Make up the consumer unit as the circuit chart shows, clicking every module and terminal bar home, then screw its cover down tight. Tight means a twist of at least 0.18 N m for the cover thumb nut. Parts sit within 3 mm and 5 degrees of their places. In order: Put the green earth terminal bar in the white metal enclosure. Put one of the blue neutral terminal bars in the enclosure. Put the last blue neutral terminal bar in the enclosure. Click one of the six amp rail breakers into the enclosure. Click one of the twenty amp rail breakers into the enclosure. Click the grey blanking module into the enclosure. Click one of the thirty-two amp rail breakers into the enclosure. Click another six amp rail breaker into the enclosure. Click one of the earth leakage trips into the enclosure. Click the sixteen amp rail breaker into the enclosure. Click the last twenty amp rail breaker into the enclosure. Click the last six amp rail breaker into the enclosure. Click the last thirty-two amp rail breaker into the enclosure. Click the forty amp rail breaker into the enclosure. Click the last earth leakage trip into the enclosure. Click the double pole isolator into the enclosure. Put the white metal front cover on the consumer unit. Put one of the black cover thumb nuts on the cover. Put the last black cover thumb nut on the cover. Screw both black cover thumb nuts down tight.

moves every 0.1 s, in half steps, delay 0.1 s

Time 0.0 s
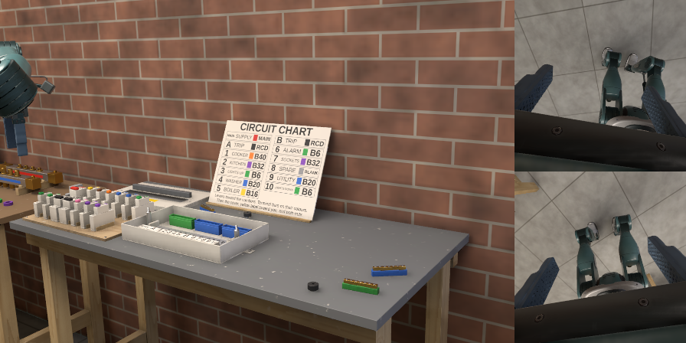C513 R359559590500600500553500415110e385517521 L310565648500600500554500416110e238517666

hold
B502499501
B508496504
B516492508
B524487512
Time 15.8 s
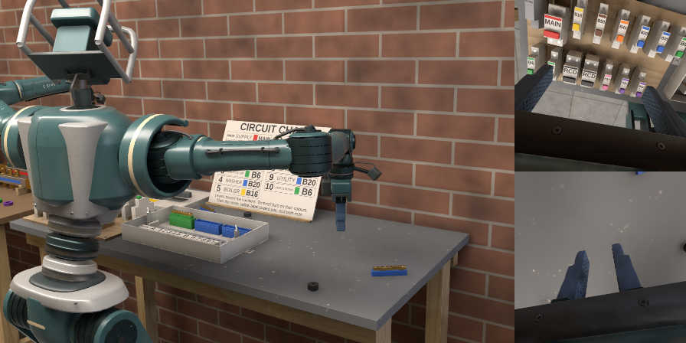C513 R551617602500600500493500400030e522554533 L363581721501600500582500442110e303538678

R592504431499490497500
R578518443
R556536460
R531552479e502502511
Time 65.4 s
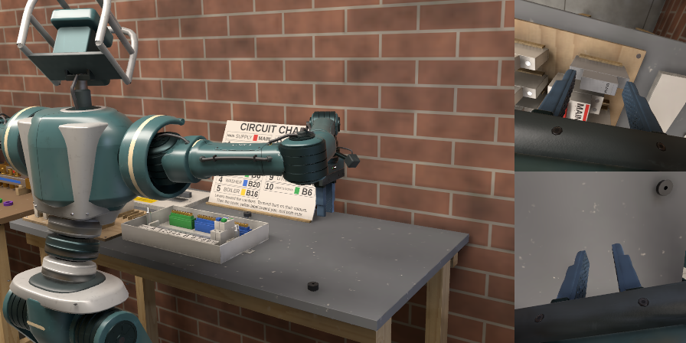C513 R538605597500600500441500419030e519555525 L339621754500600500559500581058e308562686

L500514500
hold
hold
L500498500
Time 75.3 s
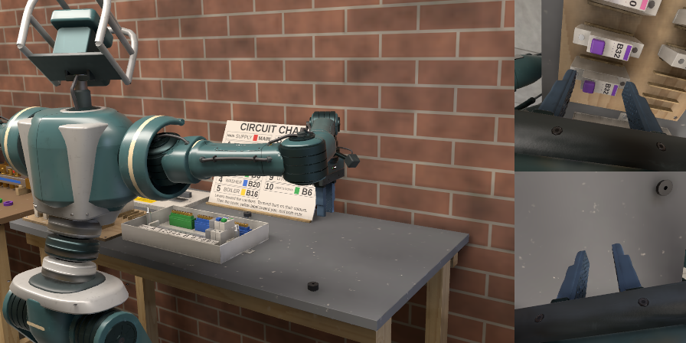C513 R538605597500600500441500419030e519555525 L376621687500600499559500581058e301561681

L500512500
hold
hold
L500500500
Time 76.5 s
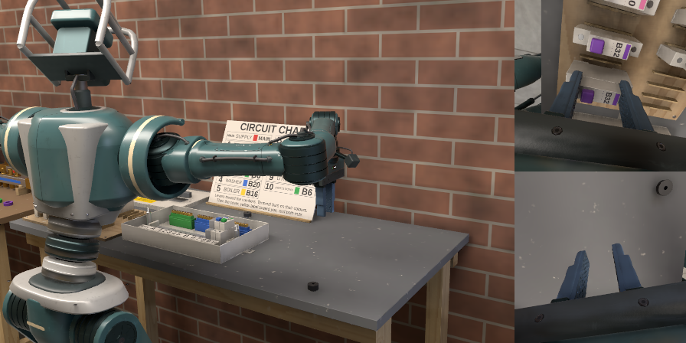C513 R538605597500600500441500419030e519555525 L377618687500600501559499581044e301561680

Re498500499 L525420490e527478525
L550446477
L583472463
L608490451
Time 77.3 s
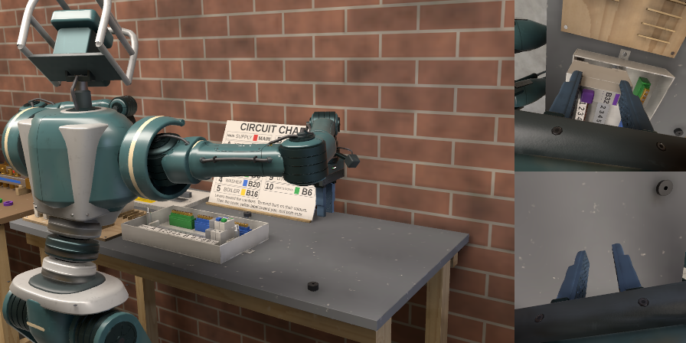C513 R538606597500600500441500419030e519556525 L402600675499600500559500580044e335553700

L621502445
L622502443
L619500444e631486478
L616502448
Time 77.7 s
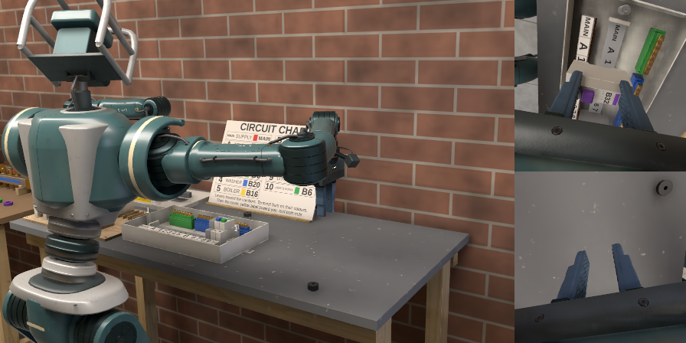C513 R538605597500600500441500419030e519555525 L430600662499600500559501581044e367551701

L601516455
L587534458
L570562463
L556582469
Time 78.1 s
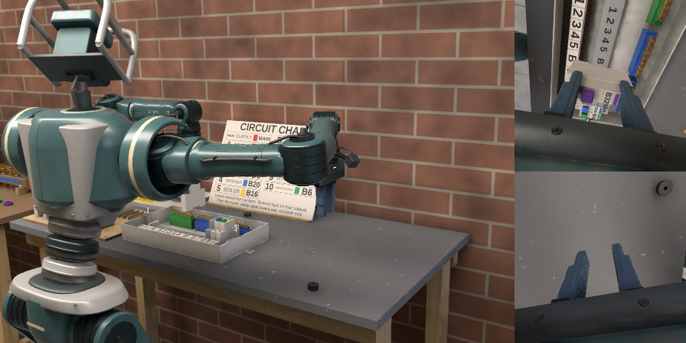C513 R538605597500600500441500419030e519555525 L452603651499600500559501581044e391550694

L540578476
L527562484
L515534493501500498500
L504512499
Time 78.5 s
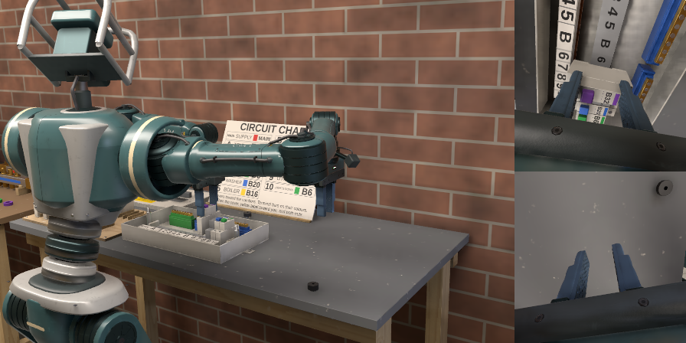C513 R538605597500600500441500419030e519555525 L461617645499600500559501581044e400558689

hold
hold
L503506499
L503512497
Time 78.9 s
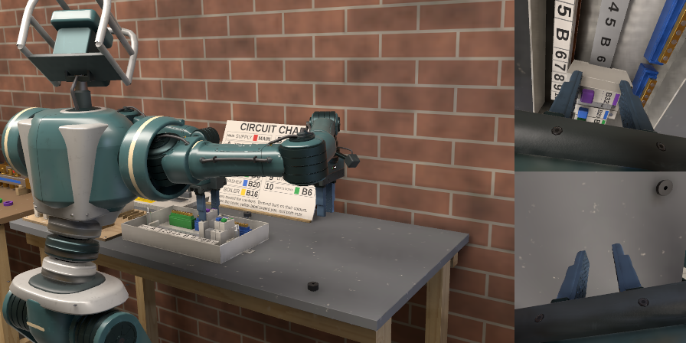C513 R538605597500600500441500419030e519555525 L462620645500600500559500581044e401559688

L503516497
L503518499
L500518500
L500520500
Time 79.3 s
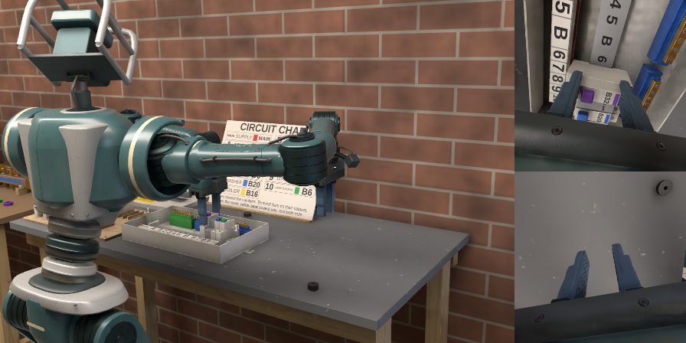C513 R538605597500600500441500419030e519555525 L462622644500600500559500581044e402561688

L500522500
L500530500
L499536502
L497538501
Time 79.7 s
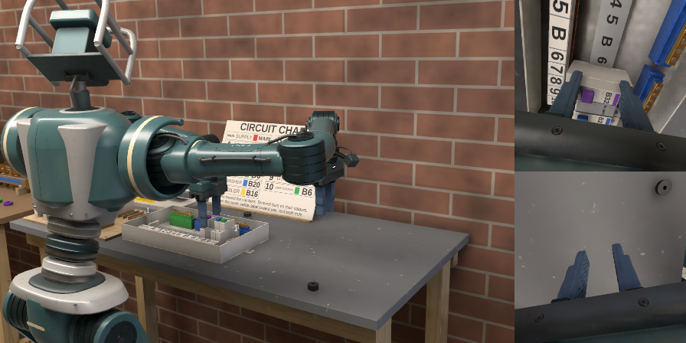C513 R537605597500600500441500419030e519555525 L463624644500600500559500581044e402562688

hold
L497534501
L497518501
L497502501
L497498501
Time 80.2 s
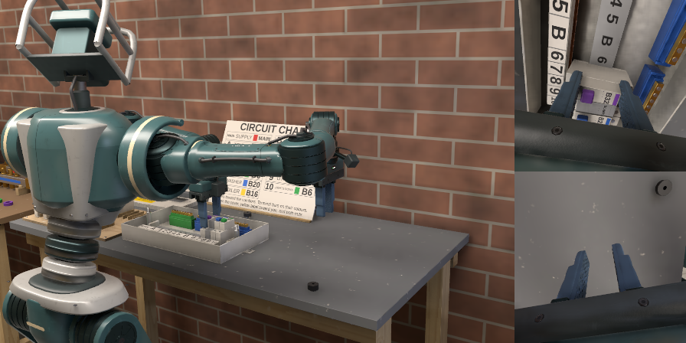C513 R538606597500600500441500419030e519556525 L463624644501600500559500581044e402562688

hold
L497496501
hold
L500500500500500500500
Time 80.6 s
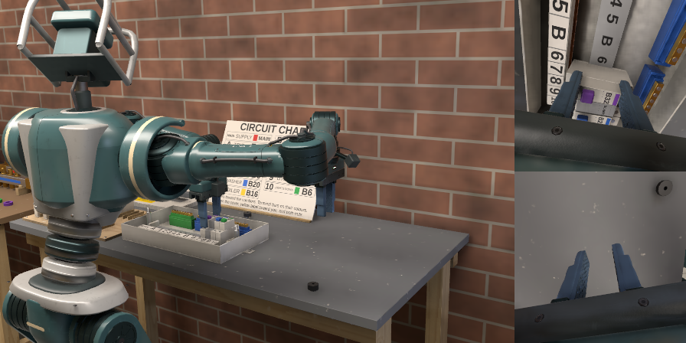C513 R538605597500600500441500419030e519556525 L463624644501600500559500581044e402562688

hold
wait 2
L500500500500500500514
hold
L497498501
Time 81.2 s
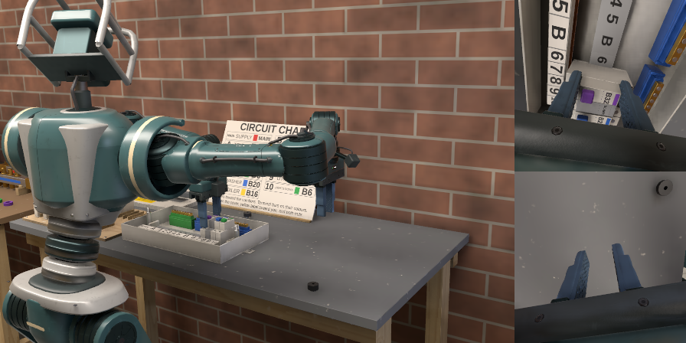C513 R538605597500600500441500419030e519555525 L463624644501600500559500581046e402562688

L497498501499500502500
hold
hold
L500498500
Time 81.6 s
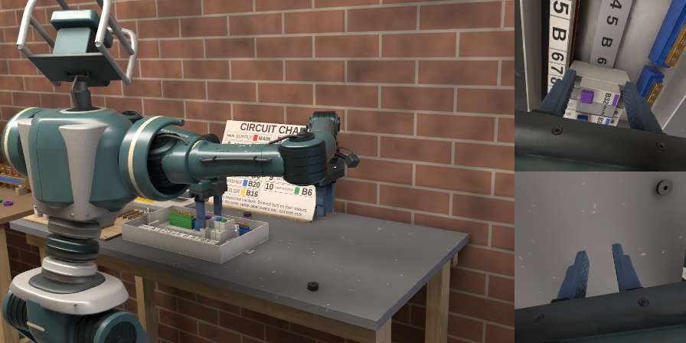C513 R538605597500600500441500419030e519555525 L462624644500600500559500581058e401562688

L497478501
L492452506
L470446519
L441456534
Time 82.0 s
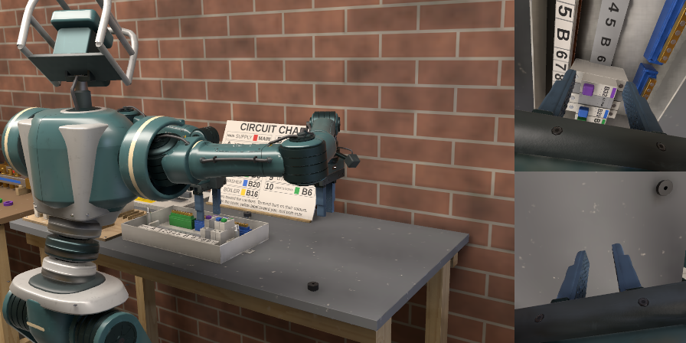C513 R538605597500600500441500419030e519555525 L461617645500600500559500581058e401559689

L412476552
L396492561
L388500565
L388502566
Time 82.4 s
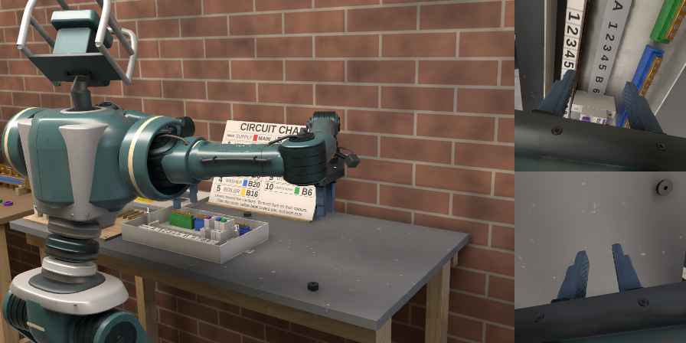C513 R538605597500600500441500419030e519555525 L442613656500600500559500581058e383556698

L386502566
L386502566
L383502567
L385502568
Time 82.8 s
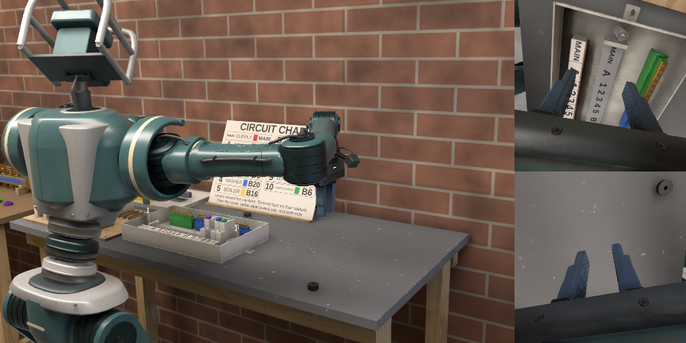C513 R538605597500600500441500419030e519555525 L418613670501600500559500581058e354557703

L385502568e352500463
L386502566e361502449
L386500566e374506436
L386502566e383508429
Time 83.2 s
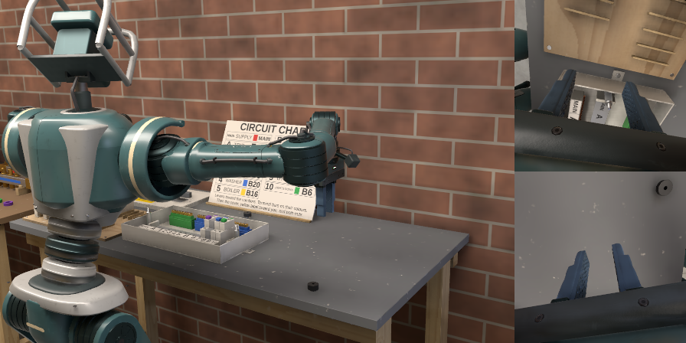C513 R538605597500600500441500419030e519556525 L394613684501600500559500581058e322558695

L386502566
L384500565
L386500566
L386502566
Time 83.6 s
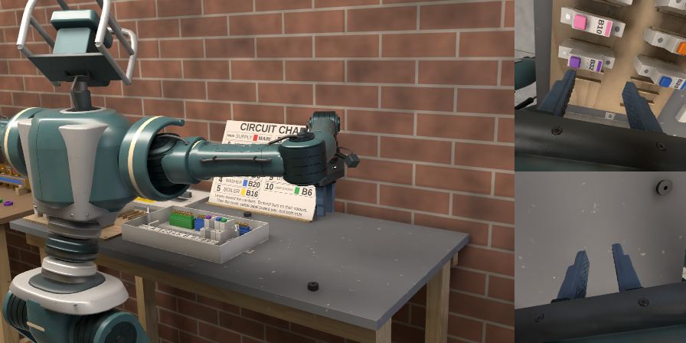C513 R538605597500600500441500419030e519555525 L370613698501600500559500581058e300560679

L384502565
L386500564e465506448
L389500563e475506455
L394502560e483506469
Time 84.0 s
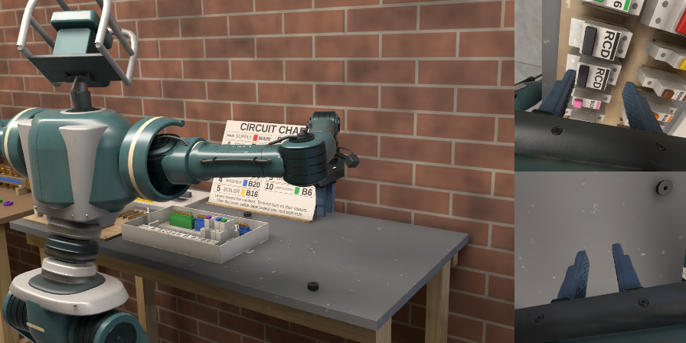C513 R538606597500600500441500419030e519556525 L349614710501600500559500581058e289560665

L412502550e492502480
L437500535e499502491
L466500520
L488500509
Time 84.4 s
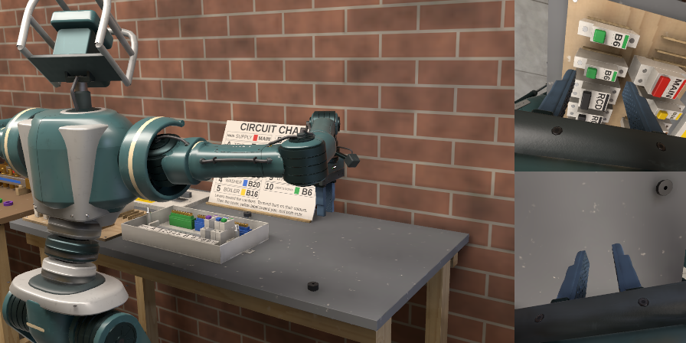C513 R538605597500600500441500419030e519556525 L330614722501600500559500581058e286561660

hold
hold
hold
hold
L503516499
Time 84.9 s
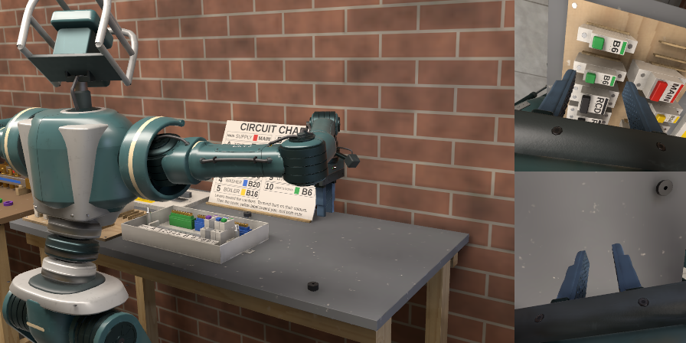C513 R538605597500600500441500419030e519556525 L329614722500600500559500581058e286561660

L503534499
L502544501
L500542500
L500534500
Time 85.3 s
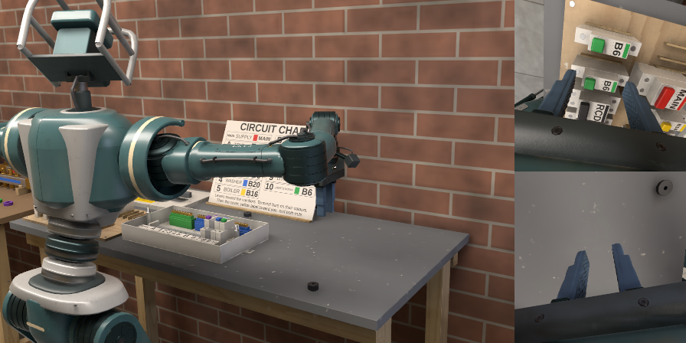C513 R538605597500600500441500419030e519556525 L330620722500600500559500581058e287561660

L500524500500502500477
L500514500
hold
hold
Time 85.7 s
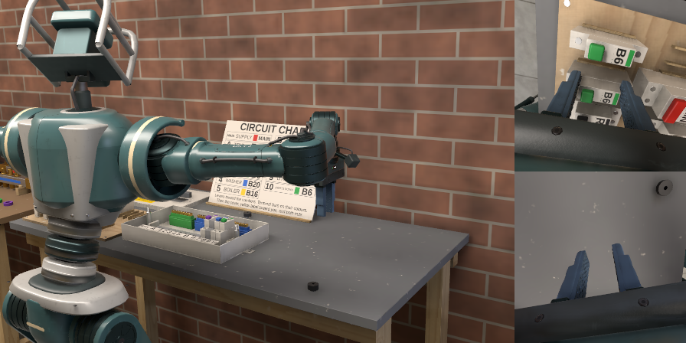C513 R538605597500600500441500419030e519556525 L330625722500600500560500580045e287561661

L500494500
L500466500
L502430501
L503406499
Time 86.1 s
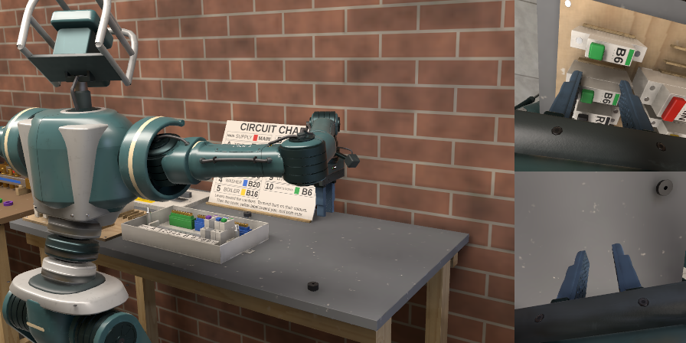C513 R538605597500600500441500419030e519556525 L330623722500600500560500580044e287561661

L505402498
L521420488e507504509
L544446477e510504514
L575470461e512502521
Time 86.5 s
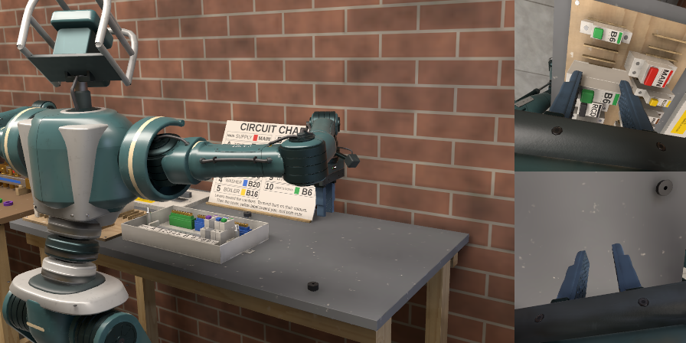C513 R538605597500600500441500419030e519556525 L330605722500600500560500580044e287561661

L599488448500498500500
L610498439
L614500436
L613500438
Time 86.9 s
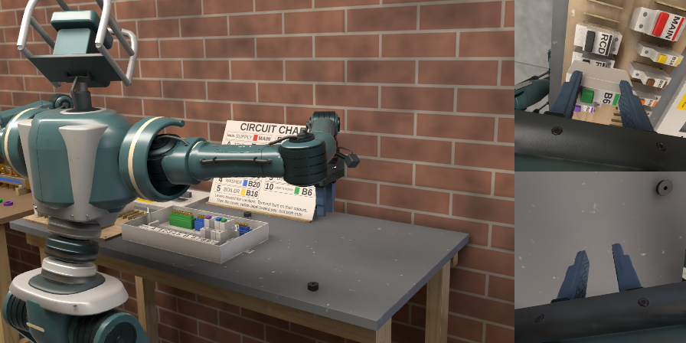C513 R538605597500600500441500419030e519556525 L350600711499600501559500581044e291560667

L616500437
L616500437
L616500435e576482573
L616500437499500497500e589476572
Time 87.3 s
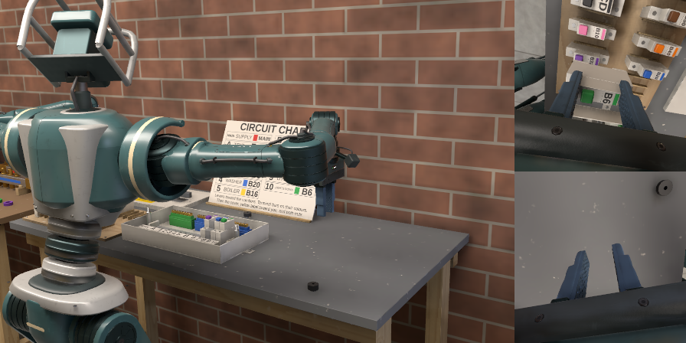C513 R538605597500600500441500419030e519556525 L373600697499600501559500581044e302558681

L613500438e601476568
L616500437
L616498437
L614500436
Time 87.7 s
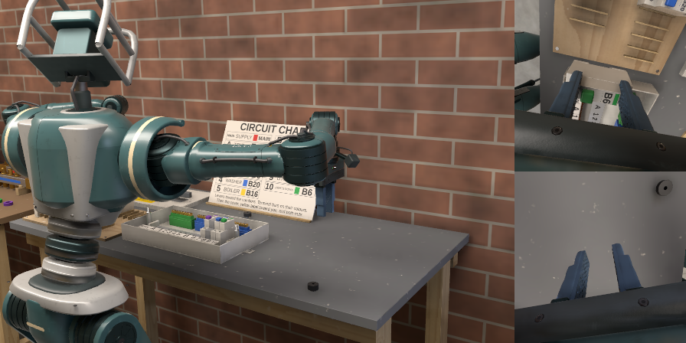C513 R538605597500600500441500419030e519556525 L397600683500600500559500580044e324554696

L614500436e636482529
L614500436e641480514
L613500438e638482500
L613500438
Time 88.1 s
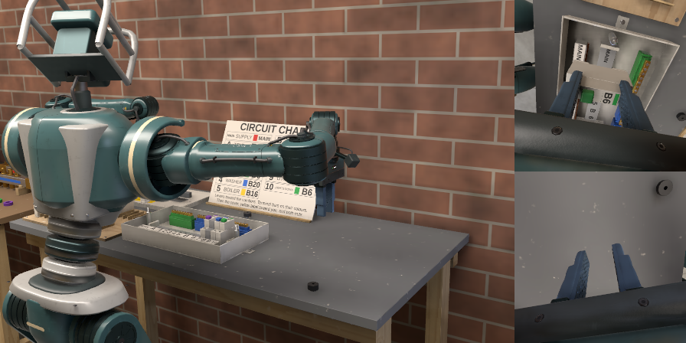C513 R538605597500600500441500419030e519555525 L421600670499600500559500580044e353550702

L611502437
L603514443
L589534451
L574562458
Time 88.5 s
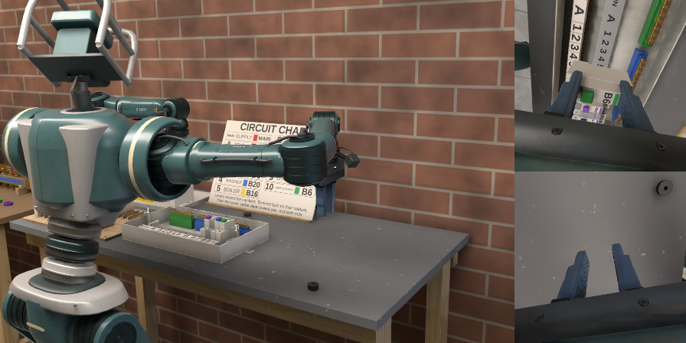C513 R538605597500600500441500419030e519556525 L444601656499600500559500580044e381549698

L557580465
L540578476
L526558486
L513532494
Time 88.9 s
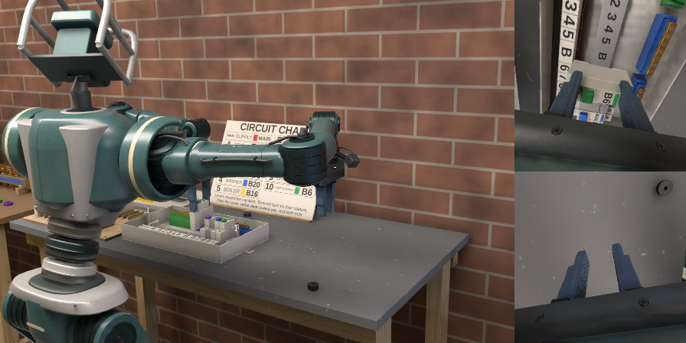C513 R538605597500600500441500419030e519556525 L456615648500600500559500581044e395556692

hold
hold
hold
hold
L503506499
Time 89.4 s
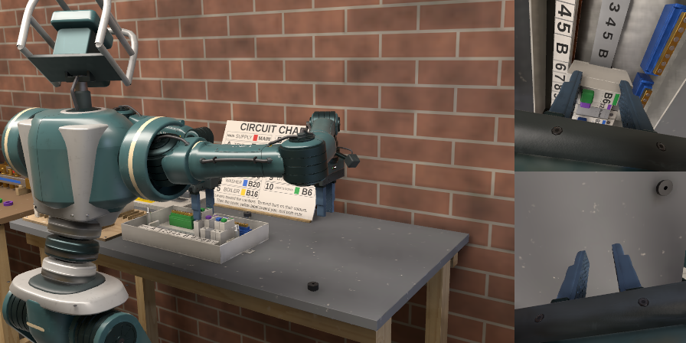C513 R538605597500600500441500419030e519556525 L458620647500600500559500581044e397559691

L505512498
L505516498499500502500
L503516499
L500518500
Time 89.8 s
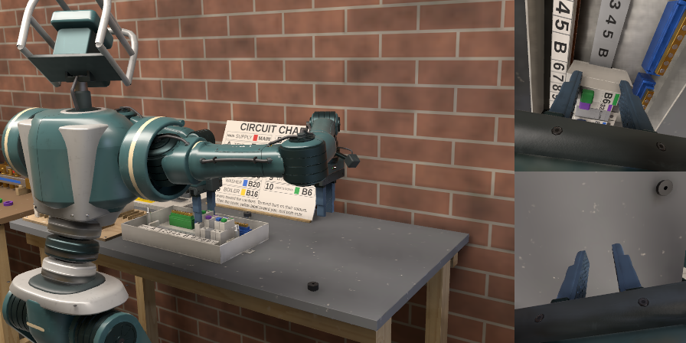C513 R538605597500600500441500419030e519556525 L459622647500600500559500581044e398560690

L500518500
L500522500
L499528502
L499534502
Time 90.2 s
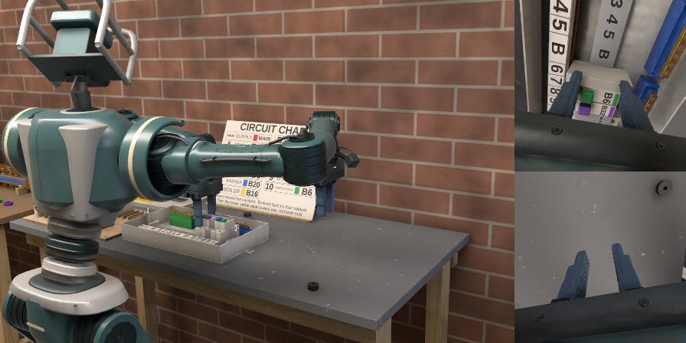C513 R538605597500600500441500419030e519556525 L459624647500600500559500581044e398561690

L499536502
hold
L499534502
L499518502
L499500502
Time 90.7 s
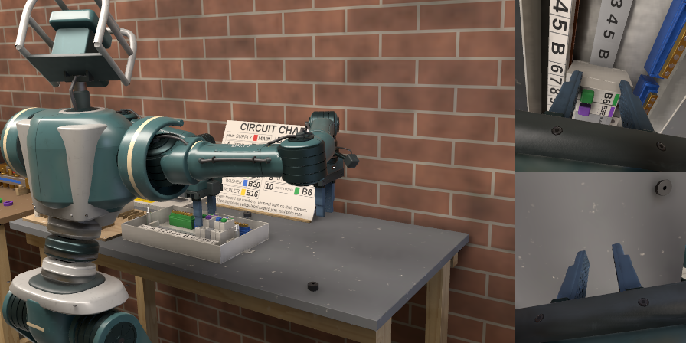C513 R537605597500600500441500419030e519556525 L459624647500600500559500581044e398561690

L499496502
hold
hold
hold
